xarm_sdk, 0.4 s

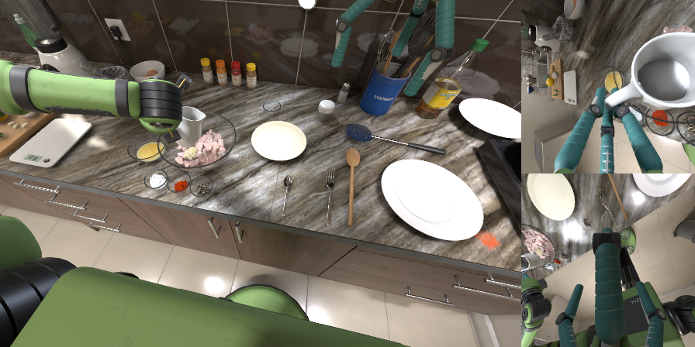R 431 -87 1278, 0 0 -100, 0 -100 0, 102. L 486 362 1065, 49 56 -67, 39 -83 -41, 12. Camera 122 15 1429, 57 12 -81, 20 -98 0
right.set_servo_cartesian([431.0, -86.8, 1278.1, -179.9, 0.0, 0.0])
right.set_gripper_position(850)
left.set_servo_cartesian([486.1, 362.4, 1064.8, -148.5, -38.6, 4.1])
left.set_gripper_position(97)

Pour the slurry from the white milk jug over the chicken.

right.set_servo_cartesian([430.6, -87.3, 1278.0, -180.0, 0.0, 0.0])
left.set_servo_cartesian([503.5, 421.7, 1069.8, -143.0, -35.4, -5.0])
left.set_gripper_position(0)
